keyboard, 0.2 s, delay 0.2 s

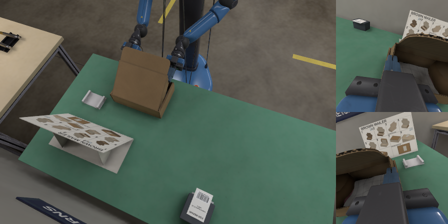R -291 898 714, -42 21 -88, -90 7 44, 2. L -45 900 611, -34 21 -92, -94 -6 34, 2. Base. Camera 1850, -5 90 43, 100 5 0

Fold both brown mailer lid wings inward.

R> a2 r8 s3 i3 l1 z2 L> a2 r8 s4 i3 l2 z2
